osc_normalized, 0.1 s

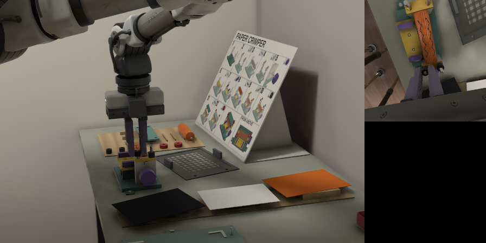R 464 218 808, 0 0 -100, 99 11 0, 13. Base. Camera 429 -958 1191, 10 96 -27, 99 -12 -3

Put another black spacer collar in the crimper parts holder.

[0.001, 0.004, 0.074, 0.000, 0.000, 0.000, 0.82, 0.000, 0.000, 0.000]
